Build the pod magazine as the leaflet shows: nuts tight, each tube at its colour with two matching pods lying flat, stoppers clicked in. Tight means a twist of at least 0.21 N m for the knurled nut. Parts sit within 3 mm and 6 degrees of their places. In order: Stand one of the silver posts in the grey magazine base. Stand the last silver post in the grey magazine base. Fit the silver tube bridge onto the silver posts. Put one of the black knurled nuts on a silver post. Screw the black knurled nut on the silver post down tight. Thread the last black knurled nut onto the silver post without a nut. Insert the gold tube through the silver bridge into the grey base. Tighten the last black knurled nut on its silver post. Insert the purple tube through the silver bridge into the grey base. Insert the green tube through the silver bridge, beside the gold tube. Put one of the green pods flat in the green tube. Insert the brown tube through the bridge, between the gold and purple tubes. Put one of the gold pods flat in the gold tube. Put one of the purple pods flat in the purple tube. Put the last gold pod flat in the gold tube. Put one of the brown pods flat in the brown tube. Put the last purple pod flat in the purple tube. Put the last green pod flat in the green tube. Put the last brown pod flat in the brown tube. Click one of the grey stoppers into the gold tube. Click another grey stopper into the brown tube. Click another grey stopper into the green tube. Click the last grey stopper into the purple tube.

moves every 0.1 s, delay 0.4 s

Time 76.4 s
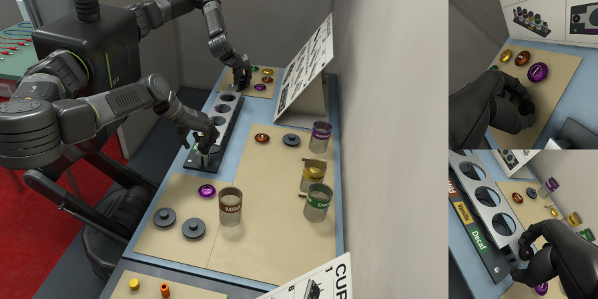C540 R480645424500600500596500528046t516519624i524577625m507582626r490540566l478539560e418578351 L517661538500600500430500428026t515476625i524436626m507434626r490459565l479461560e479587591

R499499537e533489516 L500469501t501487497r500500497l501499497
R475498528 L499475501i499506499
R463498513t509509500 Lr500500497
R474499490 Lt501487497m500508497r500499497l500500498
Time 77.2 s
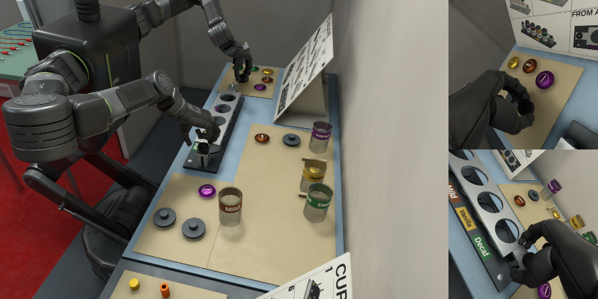C540 R479645430500600500596500527044t516517624i524576625m506576626r490540566l478539560e424577354 L517650538500600500430500428023t515473624i523436626m506435625r490459560l479460554e477583593

R527500510m500499499e531490512 Lt500486497r500499499l500499499
R517499531e541486518
R499499536m500501501 L500500501
R476497528
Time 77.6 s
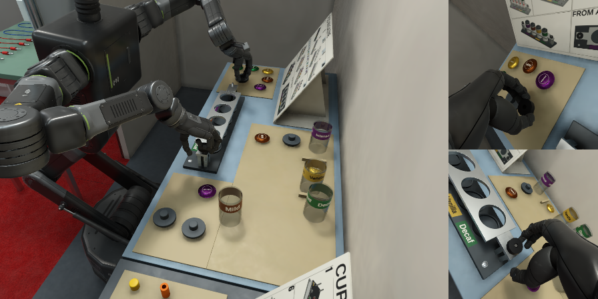C540 R482645418500600500596500527045t515518624i524578626m507576626r490540566l478539560e413580349 L517650538500600500430500428023t516473624i523436626m506435625r490458557l479459552e477583593

R464498513t508508500
R474499490
R494499473t501501500
R508500464
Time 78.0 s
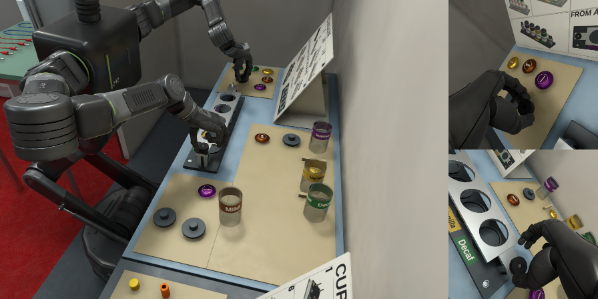C540 R486645428499600500596501527050t510511624i524576625m506576625r490540566l478539560e424576354 L517650537500600500430500428023t515473625i523436626m506435625r490458556l478458551e477584593

R512501464m498494498
R520501484t499500500m499494498e501497500
R527500510m500499499e531490512
R518499531e542488518
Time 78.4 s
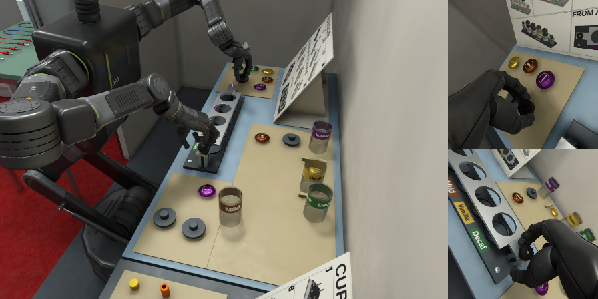C540 R480645425500600500596500528047t516518624i524577625m508583627r490540566l478539560e418578351 L517650538500600500430500428023t515473625i523436626m506435625r490458556l478458551e477584593

R499499537m500501501e534492517
R475498527
R464498512t509508501
R474499490
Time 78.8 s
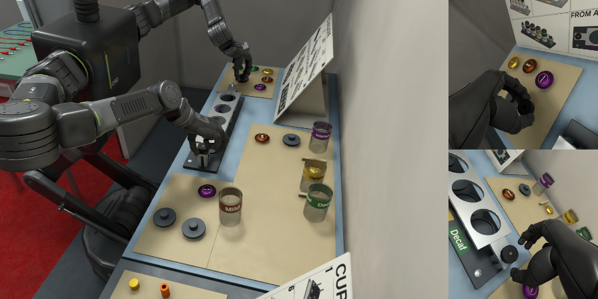C540 R488645421500600500596500527043t515518624i524576625m506576625r490540566l478539560e418578351 L517650537500600500430500428023t515473625i523436626m506435625r490458556l478458551e477583593

R494499473t501501500
R508500464
R512500464m499494499
R520500485m499494499e503495502
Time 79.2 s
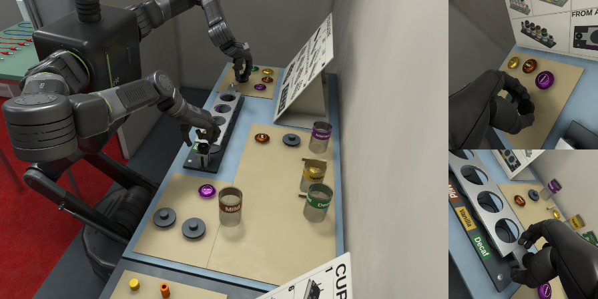C540 R479645430500600500596500527044t515517625i524576625m506577626r490540566l478539560e424576354 L517650538500600500430500428023t515473625i523436626m506435625r490458556l478458551e477584593

R527500509m500499500
R518499531
R499499537
R475498528
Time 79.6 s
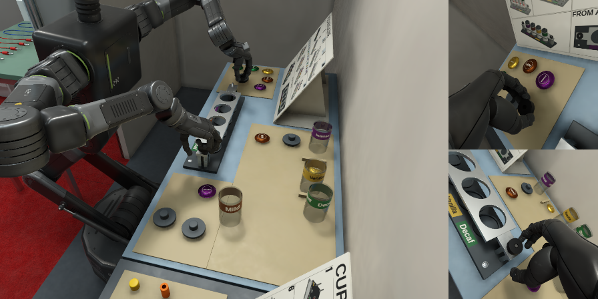C540 R482645418500600500596500527045t515518624i525578626m506577626r490540566l478539560e413580349 L517650538500600500430500428023t515473625i523436626m506435625r490458556l478458551e477584593

R463498514t512507501
R474499491
R494499473t501501500
R508500463t499500500e468507488
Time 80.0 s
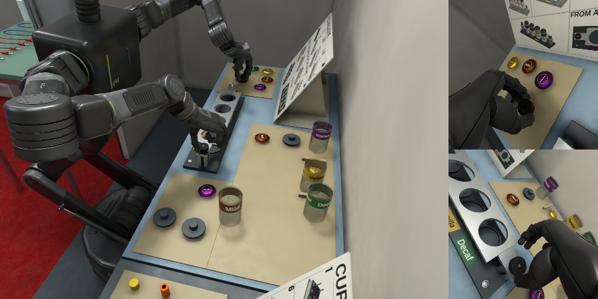C540 R487646428499600500596501527051t505511624i524576625m506576626r490540566l478539560e424576354 L517650537500600500430500428023t515473625i523436626m506435625r490458556l478458551e477584593

R511500464m498494499e473503491
R510501489m498493498
R508501516i497493499m500498499 Lt499487496i500506498m500507498
R505499523
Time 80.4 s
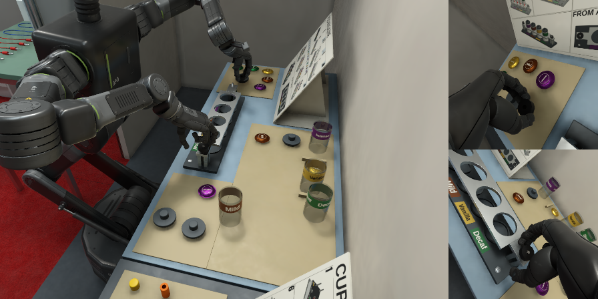C540 R479645425500600500596500528047t516518625i524576625m508584627r490540566l478539560e418578351 L517650538500600500430500428023t515473625i523436626m506435625r490458556l478458551e477584593

Ri500499500m501501501
Ri501501501
R499499499m500501500
Ri500501500 Lt502487497m500508497
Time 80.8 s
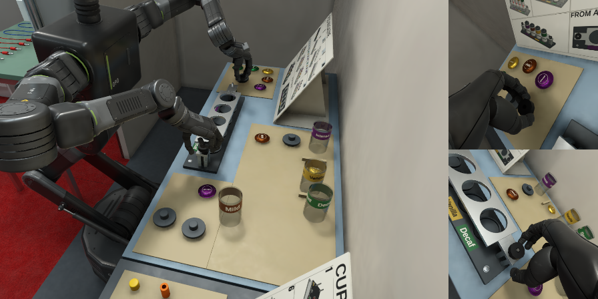C540 R483646423500600500596500527043t515517625i523575625m506575625r490540566l478539560e417578351 L517650537500600500430500428023t515473624i524436625m506434626r490458556l478458551e477584593

Lt502486497
Rt500503500i500496500m500497500 Lm500509497
R500500500t500505500i500495500m500495500
R500500501t500505500i500495500
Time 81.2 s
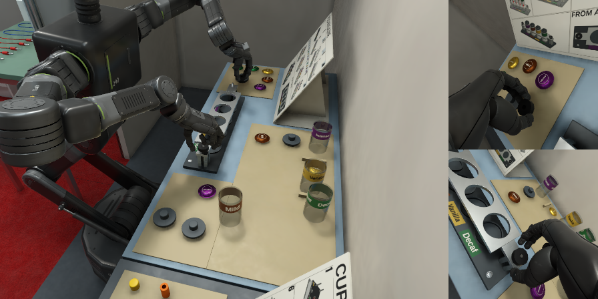C540 R483645424500600500596500527044t515517625i524576626m507576625r490540566l478539560e420577352 L517650538500600500430500428023t514473624i524436625m506434626r490458556l478458551e477584593

Rt500505500i500494500m500495500
Rt500504500i500494500m500495500 Lt502485496i498506498
Rt500505500i500494500m500495500 Lt502484496
Rt500500499i500494500m500495500 Li499507498
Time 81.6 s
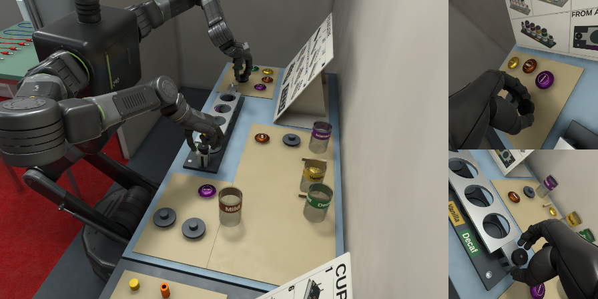C540 R484646424500600500596500527037t515521625i524572626m506573625r490540566l478539560e420577352 L517650538500600500430500428023t515474624i524436625m507435626r490458556l478458551e477584593

Rt500499500i500494500m500495500 Li499507498
Ri500496500m500495500
Rt500511498i499496498m500497498r500500499l501500499
R498499499500502500500t502528492i498488495m499490495r500500497l501500497
